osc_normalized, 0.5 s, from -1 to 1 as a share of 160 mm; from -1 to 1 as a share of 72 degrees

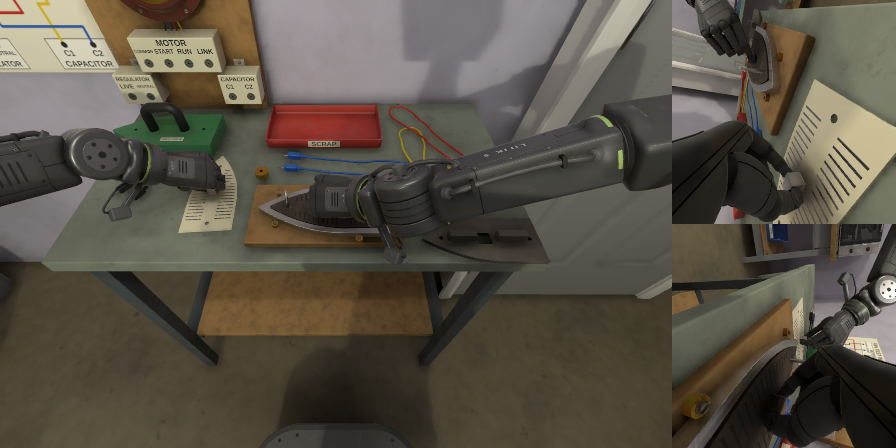R 493 11 41, 70 0 -71, 0 100 -1, 5, tips 13 27 104, 13 52 105, 5 36 59, -8 34 52, -18 34 47. L 553 238 18, 53 4 -85, -7 100 0, 5, tips 13 -26 104, 13 -51 105, 5 -37 61, -8 -34 55, -18 -33 50. Base. Head 0 52. Camera 129 1 452, 61 0 -79, 0 -100 0

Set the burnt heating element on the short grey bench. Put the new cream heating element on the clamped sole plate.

[0.000, -0.002, 0.107, 0.000, 0.000, 0.000, 1.00, 0.000, 0.000, 0.000, 0.000, 0.000, 0.000, 0.001, 0.001, -0.029, 0.001, 0.000, -0.016, -0.004, 0.000, -0.020, 0.001, -0.001, 0.085, 0.000, 0.000, 0.000, 1.00, 0.001, -0.030, -0.006, 0.005, 0.033, -0.008, 0.000, -0.001, -0.017, 0.001, 0.001, -0.015, 0.004, 0.000, -0.011, 0.000, 0.000, 0.000, 0.000, 0.000]
